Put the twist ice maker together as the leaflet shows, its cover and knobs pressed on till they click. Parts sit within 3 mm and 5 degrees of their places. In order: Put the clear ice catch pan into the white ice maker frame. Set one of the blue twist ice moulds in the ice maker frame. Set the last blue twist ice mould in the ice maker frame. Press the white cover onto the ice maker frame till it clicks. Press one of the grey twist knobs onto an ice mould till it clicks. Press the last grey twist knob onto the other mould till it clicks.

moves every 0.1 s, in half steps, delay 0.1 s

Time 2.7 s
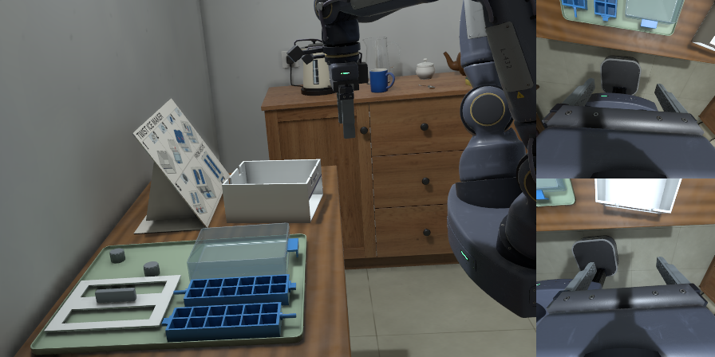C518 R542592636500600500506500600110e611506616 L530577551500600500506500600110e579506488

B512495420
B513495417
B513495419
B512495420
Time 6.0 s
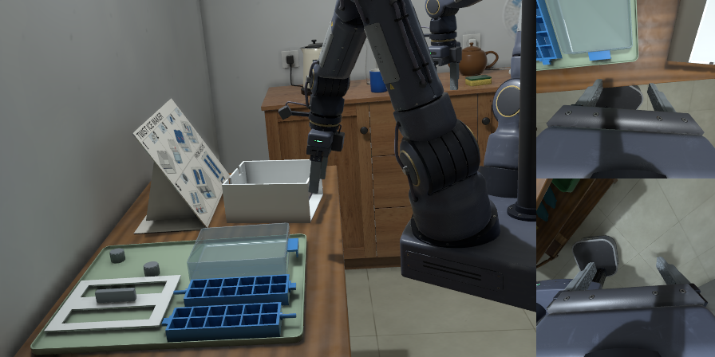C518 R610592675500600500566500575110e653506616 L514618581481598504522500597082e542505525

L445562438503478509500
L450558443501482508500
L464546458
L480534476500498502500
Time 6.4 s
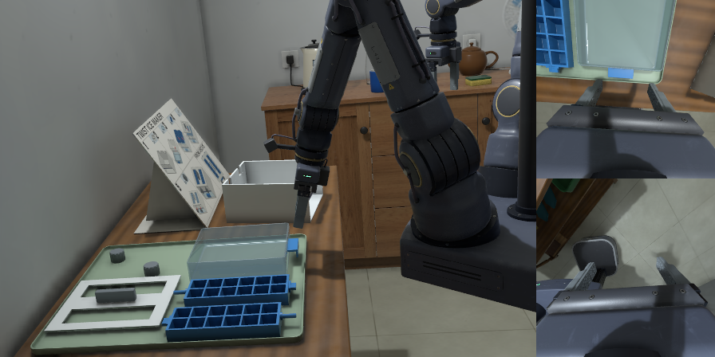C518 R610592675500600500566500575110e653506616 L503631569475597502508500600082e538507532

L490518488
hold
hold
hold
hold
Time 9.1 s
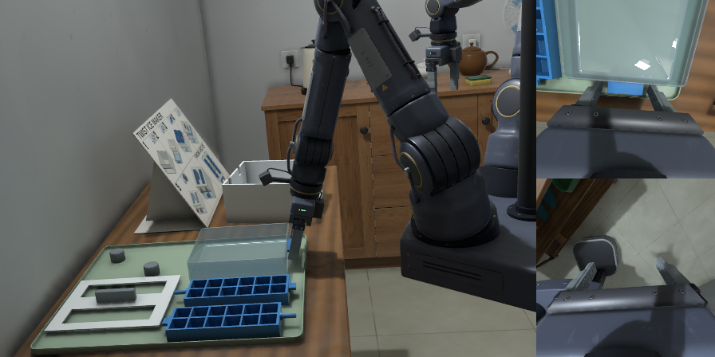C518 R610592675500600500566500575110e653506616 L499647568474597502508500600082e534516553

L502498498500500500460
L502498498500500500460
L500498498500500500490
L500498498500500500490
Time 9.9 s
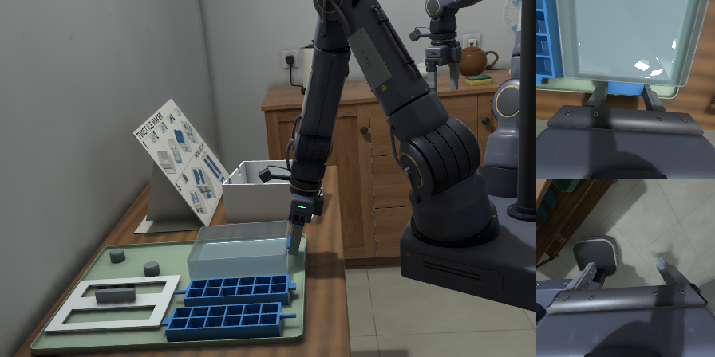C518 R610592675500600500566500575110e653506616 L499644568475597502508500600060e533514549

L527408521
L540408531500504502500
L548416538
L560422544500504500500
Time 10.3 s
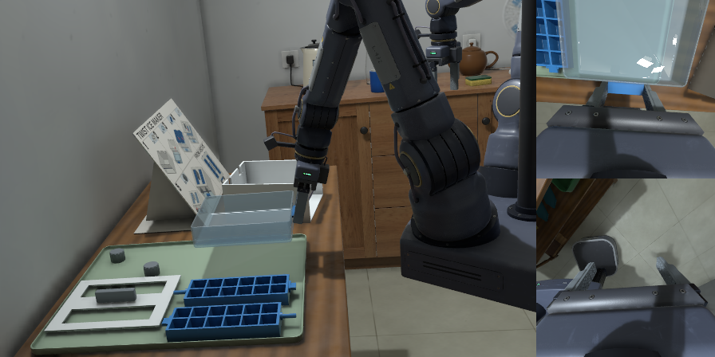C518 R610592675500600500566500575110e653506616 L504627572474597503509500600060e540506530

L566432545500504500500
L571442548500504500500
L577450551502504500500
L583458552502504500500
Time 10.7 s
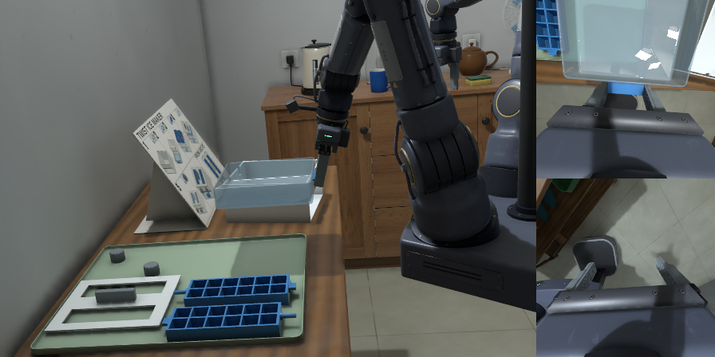C518 R610592675500600500566500575110e653506616 L518611582475597503511500599060e546503522

L585468552502504502500
L587478553500504502500
L591488553500504500500
L589498553500504500500
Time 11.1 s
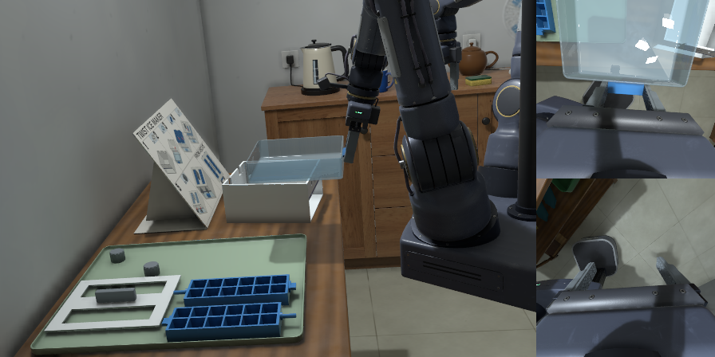C518 R610592675500600500566500575110e653506616 L539604595474597503514500599060e553503530

L591508553502506500500
L589520553
L584532554502504500500
L578544553500504500500
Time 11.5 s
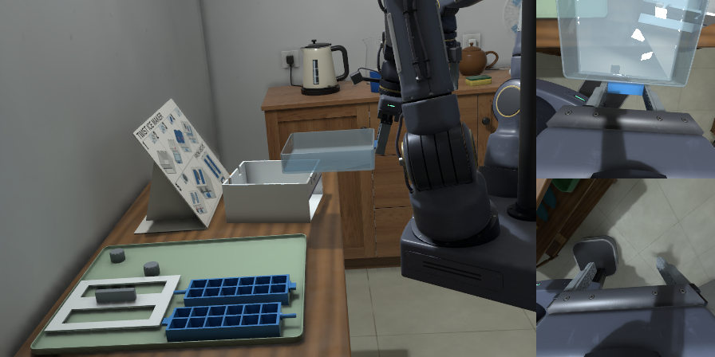C518 R610592675500600500566500575110e653506616 L556606605475597505517500599060e559504540

L569554550502506500500
L561564546
L550574543502504502500
L540584541500504502500
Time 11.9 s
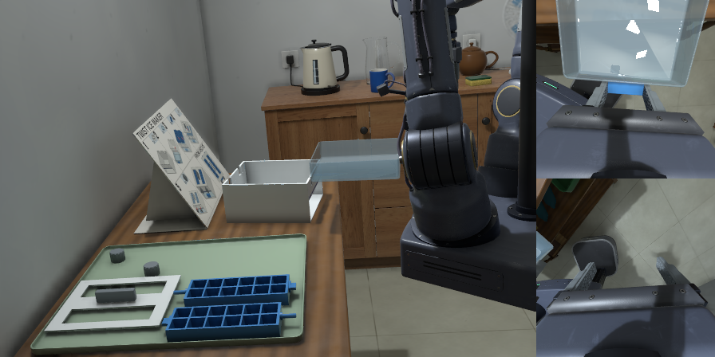C518 R610592675500600500566500575110e653506616 L572618617475597505520500598060e569510557

L522588538502504500500
L503590533502504500500e517556570
L486576524
L479554515
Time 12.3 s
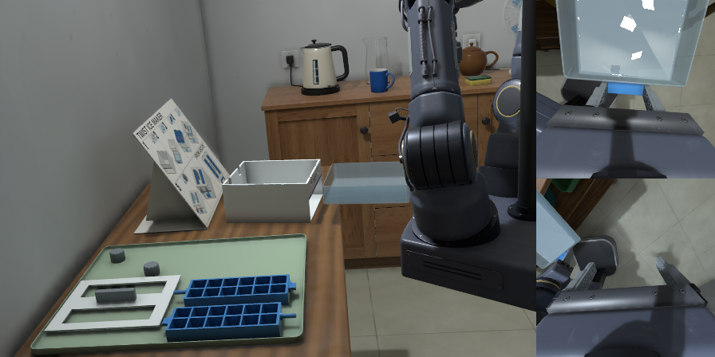C518 R610592675500600500566500575110e653506616 L577638626475597506523500597060e576521574

L481528505
hold
L496498497
hold
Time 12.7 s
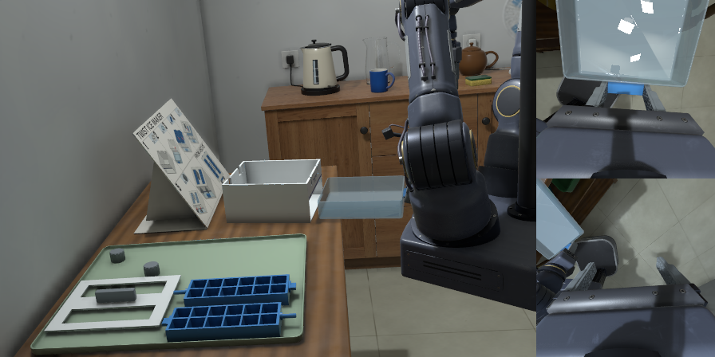C518 R610592675500600500566500575110e653506616 L574646628475597506523500597060e576526579

hold
hold
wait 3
L488498500502502502500
L475498504
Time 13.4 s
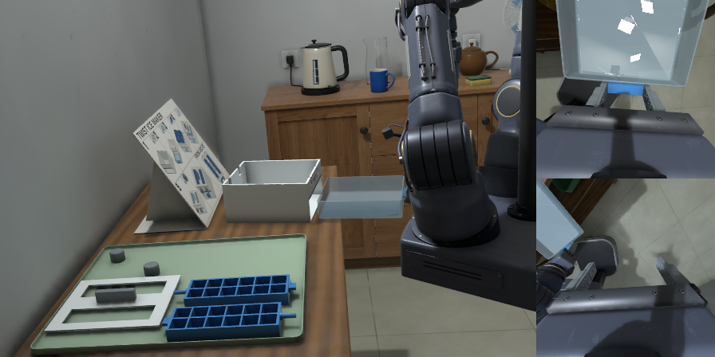C518 R610592675500600500566500575110e653506616 L573646628475597507524500597060e575526579

L461498506
L452498510
L437498514
L426498516
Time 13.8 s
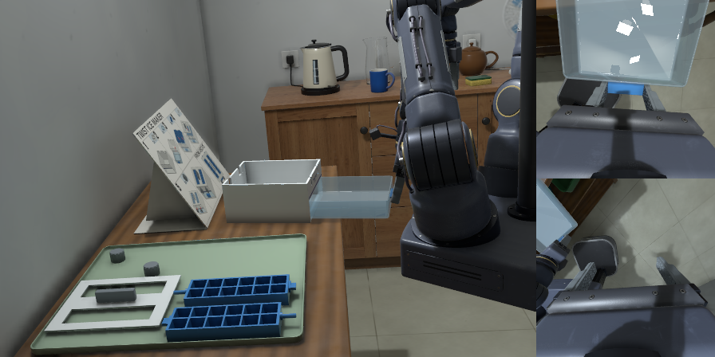C518 R610592675500600500566500575110e653506616 L565646630475597507524499597060e571527579

L416498519
L408498519
L404498519
L403498521
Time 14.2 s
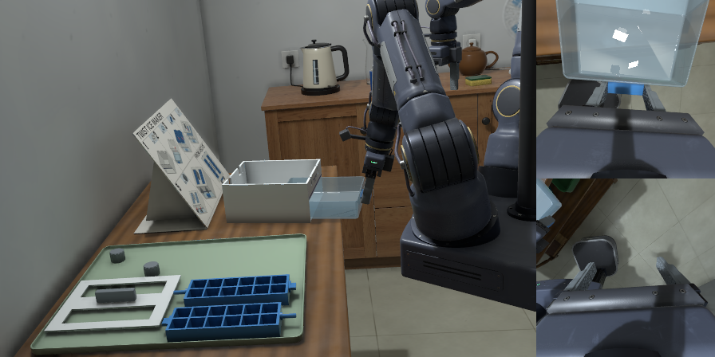C518 R610592675500600500566500575110e653506616 L546646635475597507524499597060e560528581

L407498521
L410498520
L424498516
L443498511e462518500
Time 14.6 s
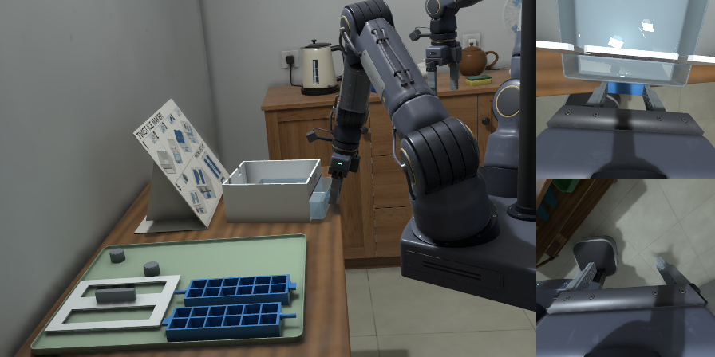C518 R610592675500600500566500575110e653506616 L526646640475597507524500597060e547532582

L460498508
L469498505
L484498501
hold
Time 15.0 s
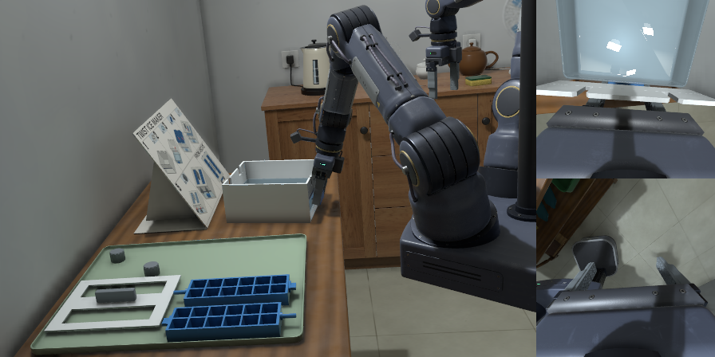C518 R610592675500600500566500575110e653506616 L518647642475597507524499597060e540535581

hold
L502498500
hold
L502498500
hold
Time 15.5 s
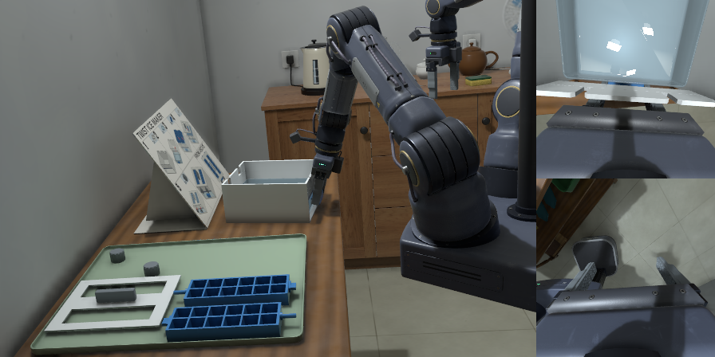C518 R610592675500600500566500575110e653506616 L518647642475597507524499597060e540536582

hold
hold
L500498498500500500517
hold
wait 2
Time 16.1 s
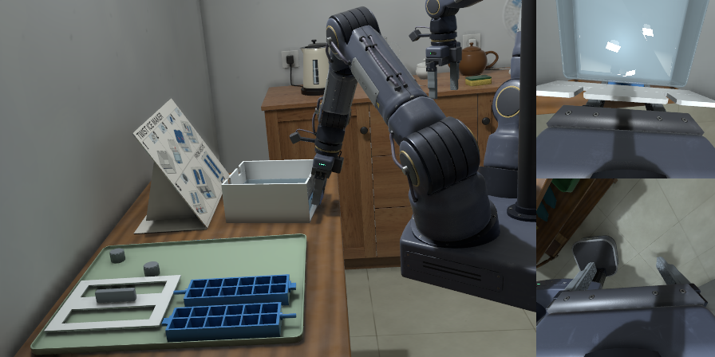C518 R610592675500600500566500575110e653506616 L518647642475597507524500597060e540536582

hold
hold
L507492495
L522480491
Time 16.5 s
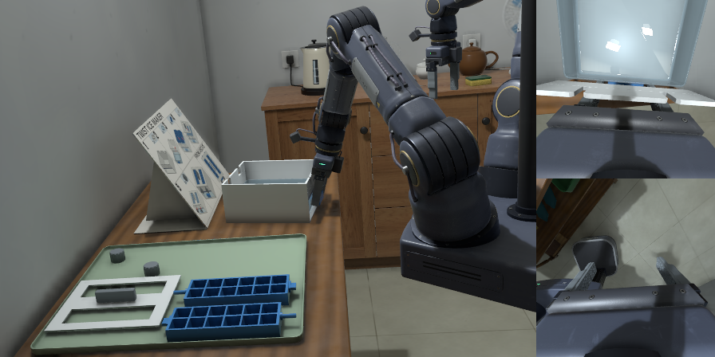C518 R610592675500600500566500575110e653506616 L518647642475597507524500597077e540536582

L533470483500508500500
L537464472500524500500
L531464448500542498500
L513470417498556498500
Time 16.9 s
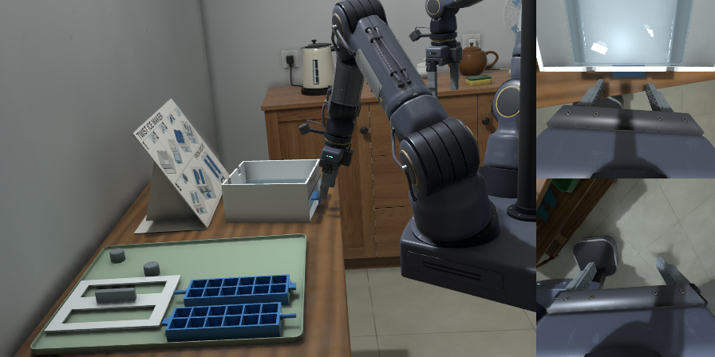C518 R610592675500600500566500575110e653506616 L525640638476597510536499593077e543530578

L498480398498564498500
L489486391498566498500
L483490392498564498500
L479494393496562497500
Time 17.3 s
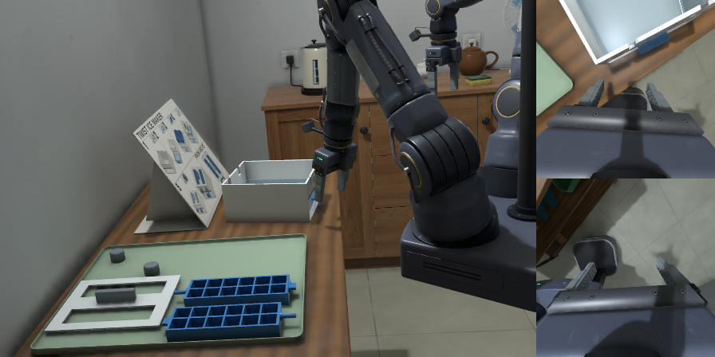C518 R610592675500600500566500575110e653506616 L524636616484597519575499566077e535519559

L473498392496562499500
L467500391496562499500
L464502397496562499500
L458504396496564499500
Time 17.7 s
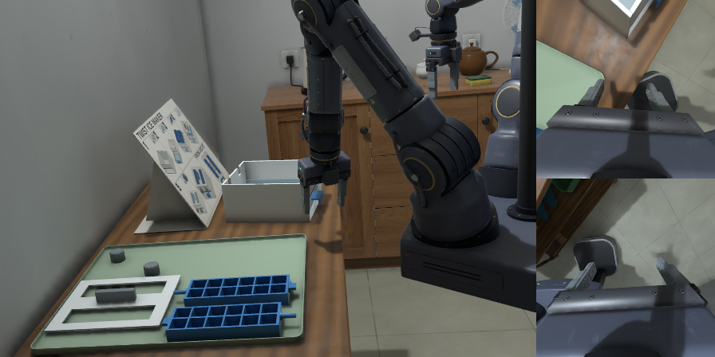C518 R610592675500600500566500575110e653506616 L518636594495598522597500526077e523516537

L454506397496564499500
L450506399498564500500
L445506402498566502500
L439506401496568501500
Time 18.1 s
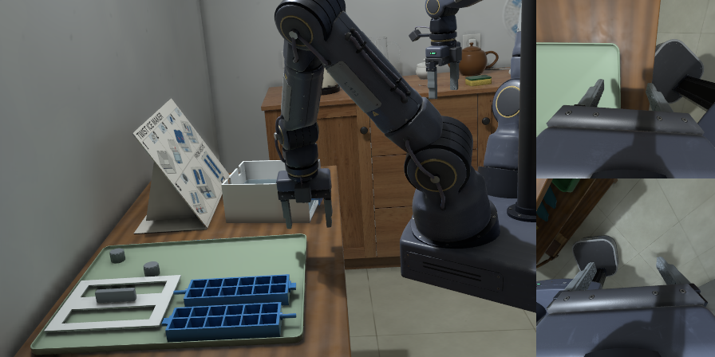C518 R610592675500600500566500575110e653506616 L507637572505598520598500478077e515519514

L436504405496568501500e488526427
L430502408498568502500
L427500411498568502500
L425498415497570504500
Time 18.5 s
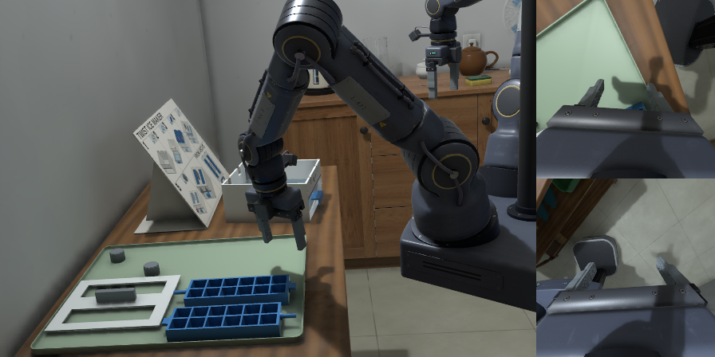C518 R610592675500600500566500575110e653506616 L493638553513598514575499434077e513524497

L424496421497570504500
L419494424497572504500
L420490432499572504500
L428490442499570504500
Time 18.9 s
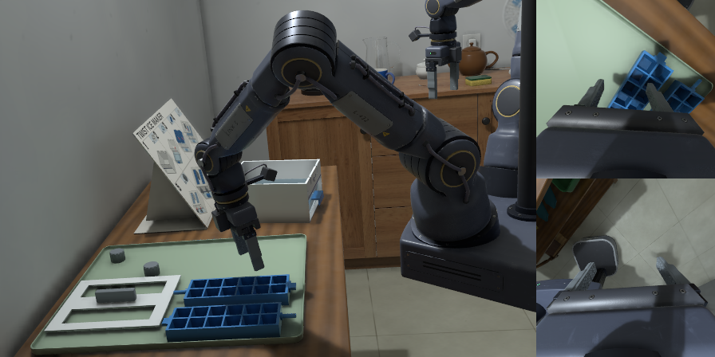C518 R609592675500600500566500575110e653506616 L475637536516599505531500405077e510530489

L448496459499558504500
L471504477500540502500
L491506492500524502500
L498504500
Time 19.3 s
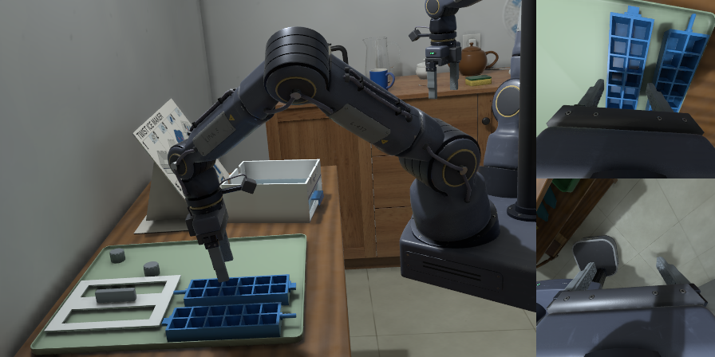C518 R609592675500600500566500575110e653506616 L466637528515599499495500400077e507535486

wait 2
L502498498
L502498498500500500460
L502498498500500500460
L502498500500500500460
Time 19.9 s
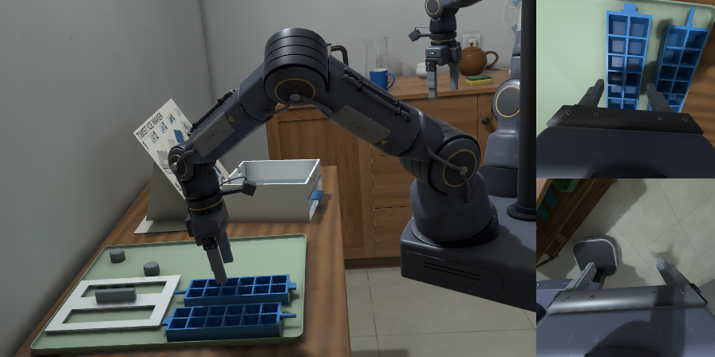C518 R610592675500600500566500575110e653506616 L465637528514599499492500400077e507536486

L502498500500500500460
hold
hold
hold
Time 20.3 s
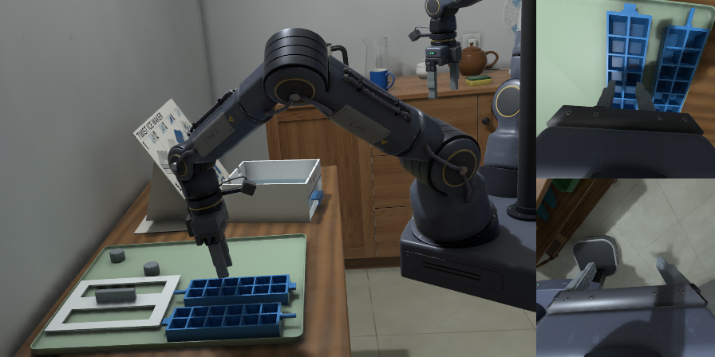C518 R610592675500600500566500575110e653506616 L465637528514599499492500400037e507536486

hold
hold
hold
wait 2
L502506500
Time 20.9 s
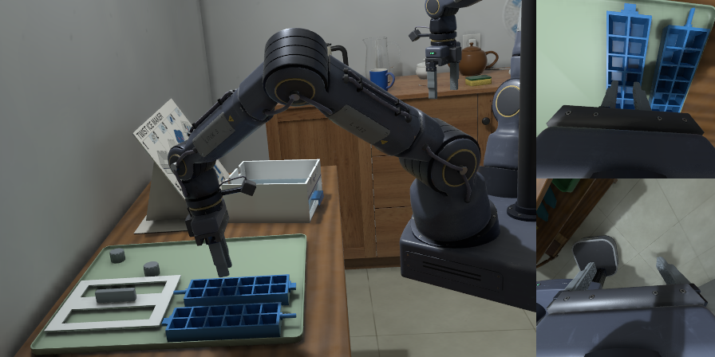C518 R610592675500600500566500575110e653506616 L465637528514599499492500400027e507536486

L504520503
L506532503500498502500e487520494
L504536501e487522494
L504534499
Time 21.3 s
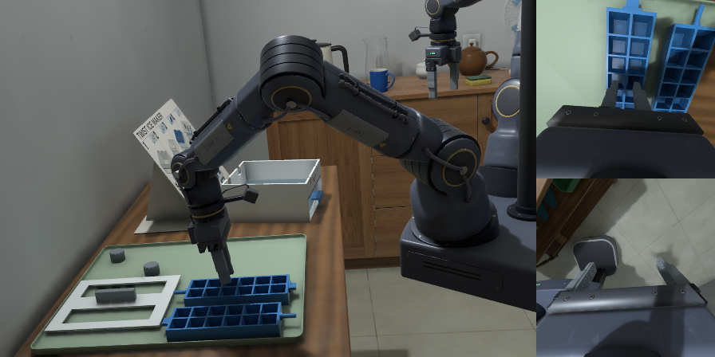C518 R609592675500600500566500575110e653506616 L466642529514599498493499400027e505538486

L504530499
L504520499
L502508500
L502500500
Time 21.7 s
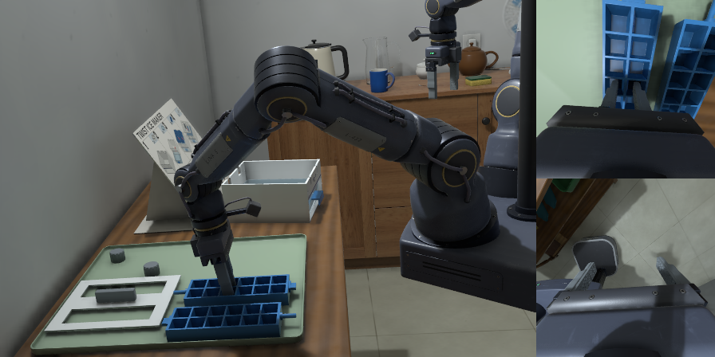C518 R609592675500600500566500575110e653506616 L466648529514599498493499400027e503542486

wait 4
L502498500
hold
hold
hold
L502500500500500500473
hold
hold
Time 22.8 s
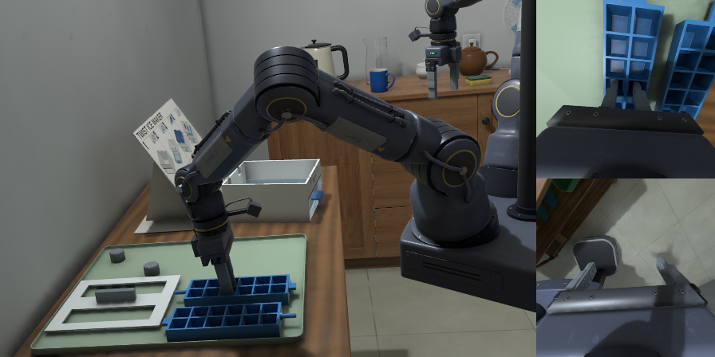C518 R610592675500600500566500575110e653506616 L466648529514599498493499400027e502542486

L502498498
hold
hold
hold
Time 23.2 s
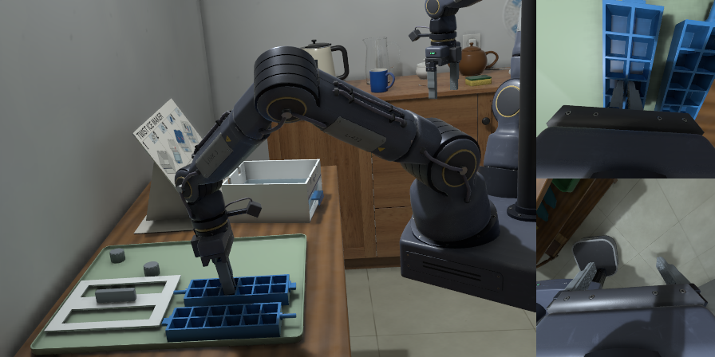C518 R610592675500600500566500575110e653506616 L467648529514599498493499400007e502542486

hold
L502488500
L502470500
L506452515500488500500
L516436541502462500500
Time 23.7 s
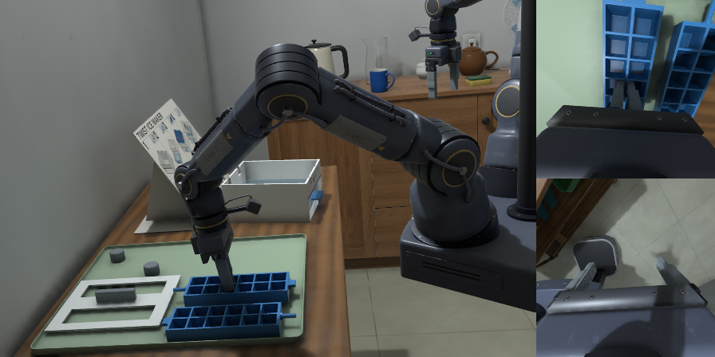C518 R609592675500600500566500575110e653506616 L466645529514599498493499400007e503540486

L524434567500444500500
L527440581500438500500
L528450592500434498500
L527456598500434498500
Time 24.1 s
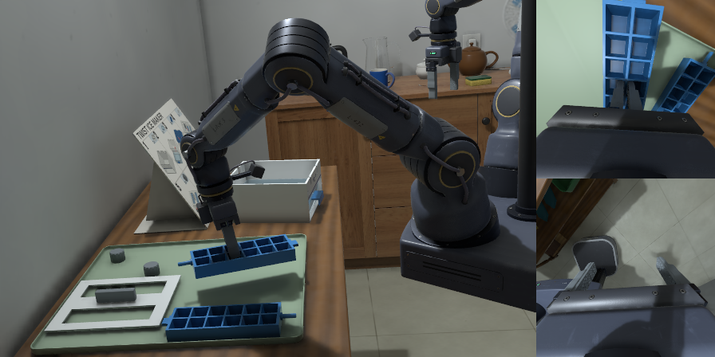C518 R610592675500600500566500575110e653506616 L470633542513599503528500404007e508532492

L526460600500434500500
L527464598500434500500
L524468599502434500500
L522470601502432500500
